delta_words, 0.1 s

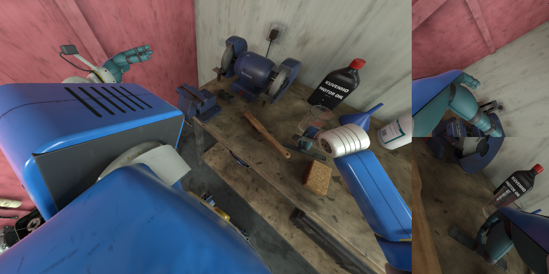R 386 493 278, 0 100 0, 52 0 85, 0, tips 18 39 106, 19 51 108, 7 44 71. L -189 222 465, 93 -15 33, 29 -24 -93, 96, tips 15 12 123, 21 -106 124, 4 -106 125. Base. Head 46 57. Camera 1381, 0 84 54, 100 0 0

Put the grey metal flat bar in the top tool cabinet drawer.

R right 1 near 4 ccw 2t500494501i499508500m500500501 L tipaway 0 B500500500
